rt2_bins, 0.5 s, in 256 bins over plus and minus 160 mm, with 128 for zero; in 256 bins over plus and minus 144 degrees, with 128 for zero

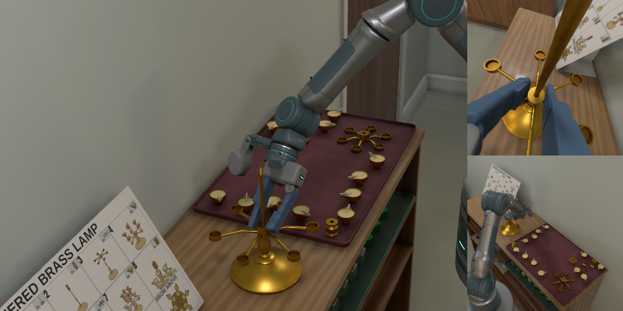R 650 244 978, 35 61 -71, 87 -49 1, 27. Base. Camera 515 1593 1961, 11 -85 -51, -99 -9 -6

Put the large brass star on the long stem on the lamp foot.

0 128 128 127 128 128 128 147 128 128 128
